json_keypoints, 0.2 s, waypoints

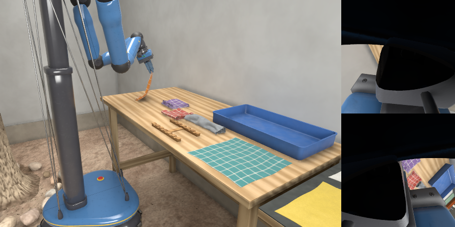R 452 66 209, 35 -18 -92, 78 -48 40, 5. L 500 150 211, 34 -22 -92, -78 47 -40, 5. Base. Camera -331 -1378 478, 52 79 -32, 84 -54 1
{"right": {"points": [409.0, 87.0, 319.5, 441.8, 71.7, 204.4, 461.4, 59.7, 214.3]}, "left": {"points": [459.5, 176.6, 320.8, 490.1, 156.1, 205.9, 509.7, 144.3, 216.0]}, "base": [0.0, 0.0, 0.000]}

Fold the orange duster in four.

{"right": {"points": [416.8, 82.1, 339.1, 452.2, 65.0, 225.3, 467.8, 55.5, 233.3]}, "left": {"points": [462.7, 170.8, 338.9, 500.3, 149.0, 226.6, 516.2, 140.6, 235.3]}, "base": [-0.1, -0.1, 0.000]}
